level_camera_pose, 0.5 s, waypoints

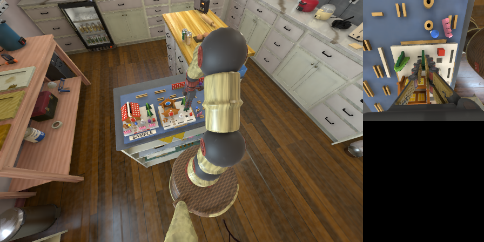R 44 742 563, -8 100 -4, 30 -1 -95, 7. Base. Camera 836, 0 87 50, 100 0 0
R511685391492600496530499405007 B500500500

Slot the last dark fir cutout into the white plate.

R510689390500600499530499405000
